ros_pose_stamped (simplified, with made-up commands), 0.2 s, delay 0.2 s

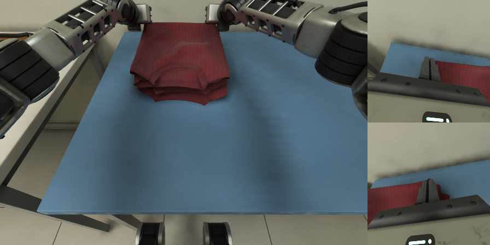R 790 -111 903, 86 15 -48, 13 -99 -8, 4. L 796 148 901, 86 -16 -48, -14 -99 7, 2. Base. Head 0 52. Camera 115 0 1153, 62 0 -79, 0 -100 0
right_pose: {position: {x: 0.7901, y: -0.1112, z: 0.9031}, orientation: {x: -0.860, y: -0.038, z: -0.504, w: 0.066}}
right_gripper: {position: 0.0036}
left_pose: {position: {x: 0.7958, y: 0.1479, z: 0.9015}, orientation: {x: 0.860, y: -0.043, z: 0.504, w: 0.069}}
left_gripper: {position: 0.0020}
base: {forward: 0.0000, left: 0.0000, turn_left: 0.000}
head: {pan: 0.001, tilt: 0.906}

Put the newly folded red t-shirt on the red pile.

right_pose: {position: {x: 0.8016, y: -0.1236, z: 0.8782}, orientation: {x: -0.859, y: -0.033, z: -0.507, w: 0.060}}
right_gripper: {position: 0.0019}
left_pose: {position: {x: 0.8027, y: 0.1382, z: 0.8770}, orientation: {x: 0.860, y: -0.038, z: 0.505, w: 0.060}}
left_gripper: {position: 0.0017}
base: {forward: 0.0002, left: -0.0001, turn_left: 0.000}
